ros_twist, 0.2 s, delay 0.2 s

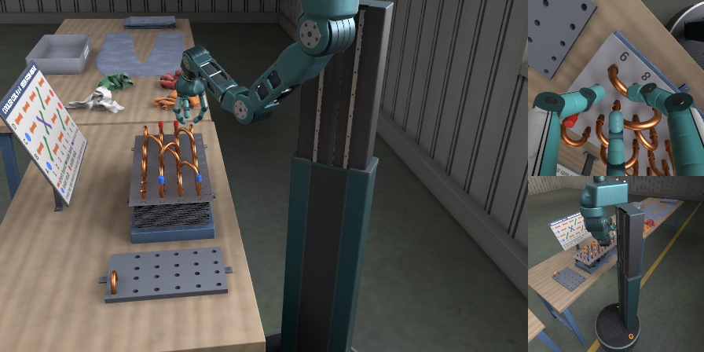R -171 -519 204, -5 -9 -99, 72 69 -10, 29, tips 0 -23 152, 20 11 152, -20 11 153. Base. Camera 1291 360 869, -82 -34 -46, -40 92 3

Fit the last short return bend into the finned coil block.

twist: {linear: {x: 0.226, y: 0.055, z: 0.029}, angular: {x: 0.07, y: -0.06, z: 0.22}}
gripper: {position: 0.030}
thumb: {thumb_x: 0.000, thumb_y: 0.000, thumb_z: 0.000}
index: {index_x: 0.000, index_y: 0.000, index_z: 0.000}
middle: {middle_x: 0.000, middle_y: 0.000, middle_z: 0.000}
cmd_vel: {linear: {x: 0.000, y: 0.000}, angular: {z: 0.00}}
